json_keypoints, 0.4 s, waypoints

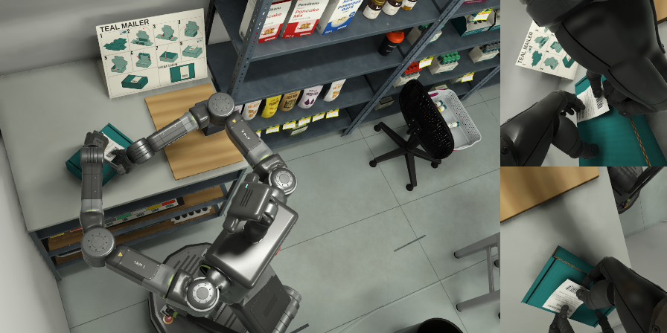R 569 -59 949, 87 -4 -50, -49 15 -86, 0, tips 15 41 124, 17 52 125, 6 45 63, -10 43 56, -22 41 51. L 631 -20 947, 31 12 -94, -30 96 2, 71, tips 15 -3 124, 20 -88 125, 4 -91 126, -13 -91 122, -27 -91 108. Base. Camera 29 537 2620, 6 -46 -88, -82 -53 22
{"right": {"points": [464.4, -54.8, 1008.3, 573.4, -60.9, 957.3, 563.6, -57.8, 940.1], "thumb": [15.4, 41.3, 124.0], "index": [16.6, 52.0, 125.3], "middle": [6.3, 44.7, 62.9], "ring": [-10.0, 43.1, 55.9], "little": [-21.7, 41.4, 51.3]}, "left": {"points": [593.9, -33.7, 1060.1, 617.2, 23.9, 947.7, 644.2, -63.4, 945.8], "thumb": [14.8, -2.7, 124.5], "index": [19.8, -87.7, 125.0], "middle": [4.0, -90.5, 125.5], "ring": [-12.7, -91.5, 121.7], "little": [-27.4, -91.4, 108.4]}, "base": [0.0, 0.0, 0.000]}

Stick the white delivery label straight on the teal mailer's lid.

{"right": {"points": [464.4, -54.8, 1010.5, 573.3, -60.7, 959.4, 563.5, -57.6, 942.2], "thumb": [15.4, 39.5, 124.0], "index": [16.6, 53.0, 125.3], "ring": [-10.2, 43.4, 55.6], "little": [-21.1, 40.6, 51.4]}, "left": {"points": [593.9, -35.6, 1048.7, 615.2, 27.0, 937.9, 643.2, -63.3, 932.7], "thumb": [15.0, -2.5, 124.4], "index": [23.9, -96.3, 125.0], "ring": [-12.6, -90.8, 121.6], "little": [-27.6, -92.8, 108.3]}, "base": [0.1, -0.1, -0.001]}
